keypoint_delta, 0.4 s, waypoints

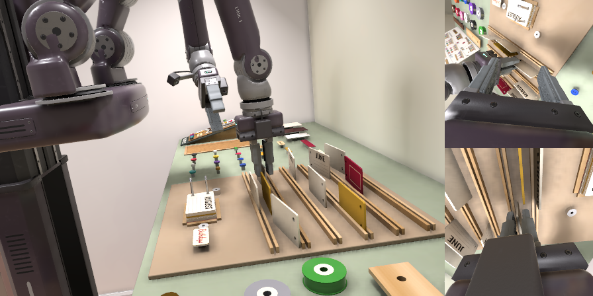R 62 233 724, 0 100 0, -99 0 -13, 14. L -28 124 828, 14 70 -69, -13 71 69, 70. Base. Camera 292, -3 23 97, 99 12 0

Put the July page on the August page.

R500501500487499498515499502 L500500500 B500500500
